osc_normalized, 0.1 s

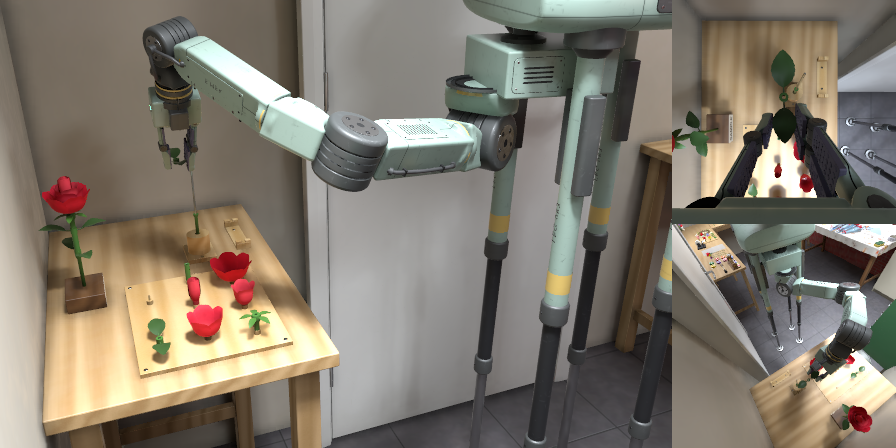R 784 -99 238, 7 -37 -93, -98 -18 0, 27. Base. Camera 696 1138 635, -16 -90 -41, -98 18 -1

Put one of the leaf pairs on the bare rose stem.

[-0.009, -0.016, 0.000, 0.000, 0.000, 0.000, 0.59, 0.000, 0.000, 0.000]
